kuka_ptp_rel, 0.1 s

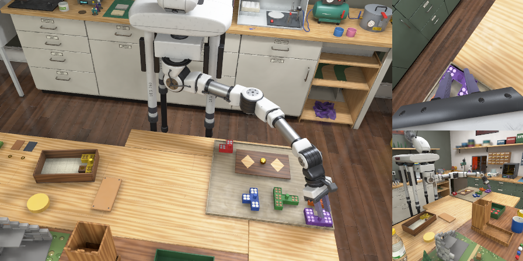R joints -74 92 91 46 100 59 -20, 756 628 83, 38 40 -84, 71 -70 -1, 30. Torso joints 635. Base. Camera 1516 209 1137, -73 -6 -68, -12 99 3

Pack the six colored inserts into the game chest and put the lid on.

PTP_REL {A1 -0.32, A2 -0.39, A3 0.33, A4 0.77, A5 0.41, A6 -0.44, A7 -0.65}
